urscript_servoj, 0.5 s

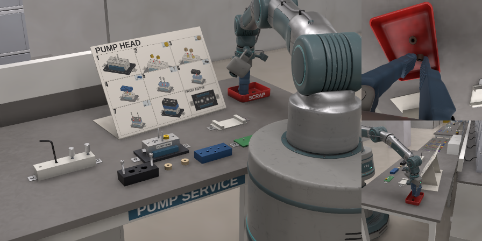R joints 11 79 36 2 65 -84, 782 -145 22, 0 3 -100, -95 31 1, 14. Torso joints 253. Base. Camera -852 577 675, 88 -26 -39, -30 -95 -3
servoj([0.1989, 1.3788, 0.6291, 0.0279, 1.1340, -1.4664])
rq_move(216)
set_torso([0.253])
set_base([0.000, 0.000, 0.0000])

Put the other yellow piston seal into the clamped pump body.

servoj([0.1983, 1.3730, 0.6390, 0.0272, 1.1277, -1.4657])
rq_move(184)
set_base([0.000, 0.000, -0.0004])
